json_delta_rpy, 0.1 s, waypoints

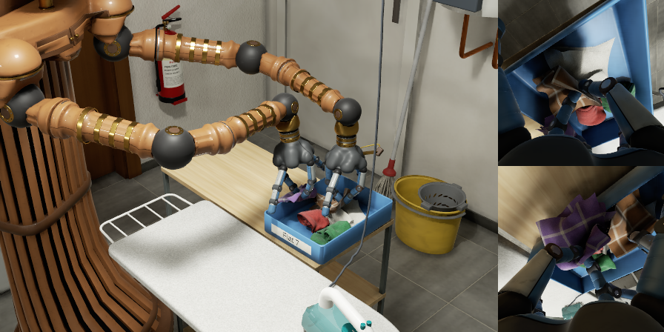R 760 124 957, 21 -6 -98, 94 -27 21, 0, tips 0 -7 177, 146 0 157, 1 12 179, -146 0 157. L 883 189 924, 5 -13 -99, 98 -17 7, 0, tips 0 8 177, 139 0 161, -1 -12 178, -138 0 162. Base. Camera 1269 -1575 2124, -32 80 -52, 93 36 -2

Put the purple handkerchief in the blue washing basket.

{"right": {"position": {"x": 0.1, "y": -0.1, "z": -0.1}, "thumb": {"thumb_x": 0.0, "thumb_y": 3.9, "thumb_z": -2.2}, "index": {"index_x": 0.1, "index_y": 0.0, "index_z": -0.1}, "middle": {"middle_x": -0.9, "middle_y": -10.9, "middle_z": -6.1}, "ring": {"ring_x": -0.1, "ring_y": 0.0, "ring_z": -0.1}}, "left": {"position": {"x": 0.0, "y": 0.8, "z": -0.5}, "rotation": {"roll": 0.2, "pitch": 0.7, "yaw": -0.4}, "thumb": {"thumb_x": 0.0, "thumb_y": -5.1, "thumb_z": -3.1}, "index": {"index_x": 1.3, "index_y": 0.0, "index_z": -1.1}, "middle": {"middle_x": 1.2, "middle_y": 10.5, "middle_z": -6.1}, "ring": {"ring_x": -1.5, "ring_y": 0.0, "ring_z": -1.3}}, "base": {"forward": 0.1, "left": 0.1, "turn_left": 0.0}}
